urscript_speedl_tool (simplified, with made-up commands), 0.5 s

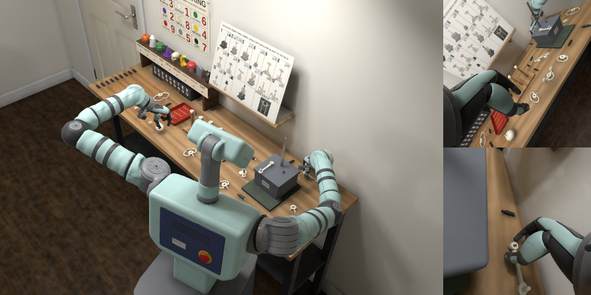R 384 1395 1337, -9 100 -1, -2 0 100, 17, tips 12 19 104, 13 60 105, 5 37 61. L -227 1159 1376, 0 100 -1, -90 0 -43, 14, tips 13 -21 105, 13 -58 106, 6 -37 62. Base. Camera 1409, 1 68 73, 100 -1 0

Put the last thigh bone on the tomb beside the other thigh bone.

right: speedl(in_tool([-0.005, 0.000, -0.002, 0.00, 0.00, 0.00]), a=5)
right: rq_move(211)
right: set_thumb([0.002, 0.006, 0.000])
right: set_index([0.000, -0.006, 0.000])
right: set_middle([0.000, 0.000, 0.002])
left: speedl(in_tool([0.000, 0.000, 0.000, 0.00, 0.00, 0.00]), a=5)
left: rq_move(211)
left: set_thumb([0.000, 0.000, 0.000])
left: set_index([0.000, 0.000, 0.000])
left: set_middle([0.000, 0.000, 0.000])
set_base([0.000, 0.000, 0.000])
